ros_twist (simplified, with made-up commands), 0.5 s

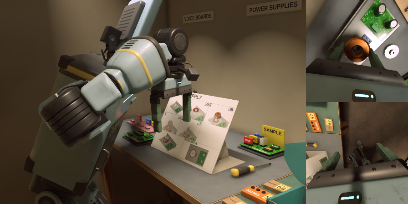R 368 -370 298, 0 0 -100, -57 -82 0, 110. L 357 615 54, 22 -8 -97, -38 -93 0, 69. Base. Camera 444 -1173 518, -15 97 -20, 99 15 -5

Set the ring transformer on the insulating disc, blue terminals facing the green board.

right_twist: {linear: {x: 0.000, y: 0.000, z: 0.000}, angular: {x: 0.00, y: 0.00, z: 0.00}}
right_gripper: {position: 0.110}
left_twist: {linear: {x: -0.001, y: 0.001, z: -0.046}, angular: {x: 0.00, y: 0.00, z: 0.00}}
left_gripper: {position: 0.056}
cmd_vel: {linear: {x: 0.000, y: 0.000}, angular: {z: 0.000}}
